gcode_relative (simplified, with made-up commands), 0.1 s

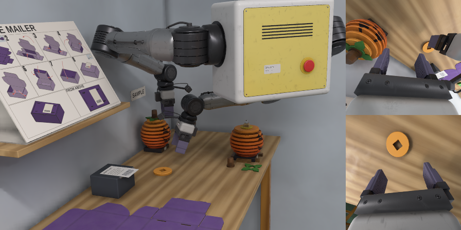R 377 178 99, 5 35 -94, 99 -15 0, 86. L 525 175 199, 0 0 -100, -99 10 0, 62. Base. Camera -1031 609 592, 93 -27 -24, -29 -95 -5

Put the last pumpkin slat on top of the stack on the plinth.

T1 G91 G1 X-0.2 Y20.6 Z-10.3 A1.1 B-0.2 C-0.2 S86.4
T2 G91 G1 X6.3 Y11.5 Z2.5
